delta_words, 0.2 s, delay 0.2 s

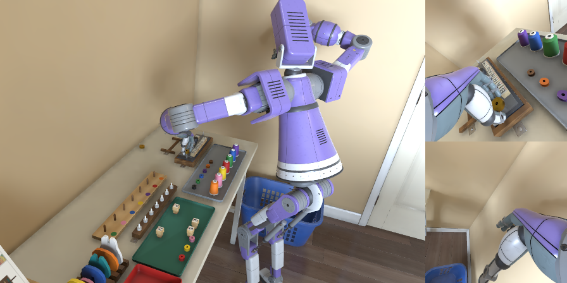R 421 452 1816, 0 100 0, -59 0 80, 96, tips 15 -12 123, 21 106 124, 4 106 125, -13 107 122. L -65 824 1375, 0 100 -1, -45 -1 -90, 33, tips 15 -23 125, 24 -70 125, 6 -70 126, -10 -40 65. Base. Camera 893, 4 48 87, 100 -8 0

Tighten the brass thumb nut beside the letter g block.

R right 0 L right 1 ccw 27t500501500i500500500m500500500r500500501 B500500500
